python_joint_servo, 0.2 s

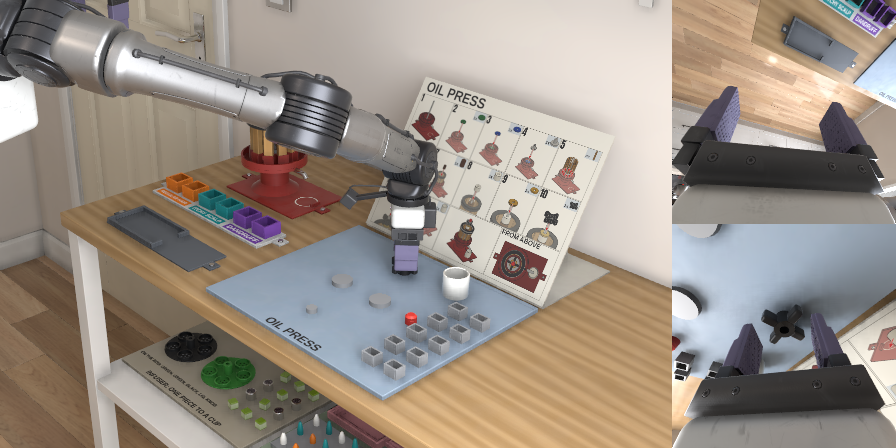R joints 46 76 -74 76 87 -61 -115, 416 -622 46, 0 0 -100, 91 42 0, 58. L joints 98 13 -81 113 102 -97 94, 378 -30 387, 0 0 -100, -12 -99 0, 94. Torso joints 460. Base. Camera -989 -1202 837, 80 41 -44, 46 -89 1
right.servo_j([0.796, 1.320, -1.296, 1.323, 1.511, -1.063, -2.011])
right.gripper.move(0.058)
left.servo_j([1.715, 0.236, -1.417, 1.968, 1.772, -1.692, 1.635])
left.gripper.move(0.094)
torso.move(0.460)
base.move(0.000, 0.000, 0.000)

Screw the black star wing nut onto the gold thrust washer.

right.servo_j([0.776, 1.298, -1.300, 1.296, 1.509, -1.036, -2.018])
